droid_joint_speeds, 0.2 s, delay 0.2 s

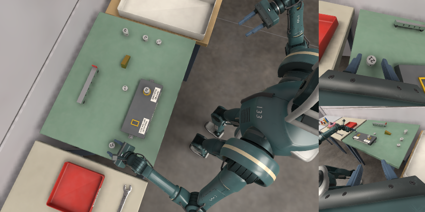R joints 2 47 39 127 -72 98 -29, 339 -297 292, 39 74 -55, 89 -46 1, 54. L joints -8 45 11 98 -144 42 12, 505 505 49, 80 14 -58, 17 -98 0, 58. Torso joints 456. Base. Camera 307 365 1027, 15 -18 -97, -78 -62 0

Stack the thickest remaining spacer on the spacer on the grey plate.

[0.00, 0.00, 0.00, 0.00, 0.00, 0.00, 0.00, 0.51, 0.15, -0.13, -0.13, -0.24, -0.11, -0.18, -0.04, 0.47, 0.000, 0.000, 0.000, 0.00]
